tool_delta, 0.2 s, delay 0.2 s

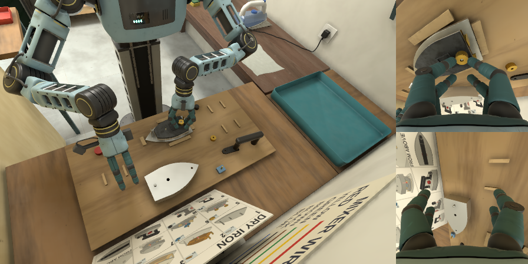R -151 573 224, 19 90 -39, -46 43 78, 112, tips 19 -64 131, 19 64 131, -19 64 131, -19 -64 131. L 15 634 451, 1 96 -29, 100 0 4, 18, tips 19 17 131, 19 -18 131, -19 -18 131, -19 18 131. Base. Camera 1507, 11 83 54, 99 -13 0

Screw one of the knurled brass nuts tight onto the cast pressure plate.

R500500500500500500499t500500500i500500500m500500500r500500500 L503491502518500562484t500493497i500511496m500511497r500490496 B500500500
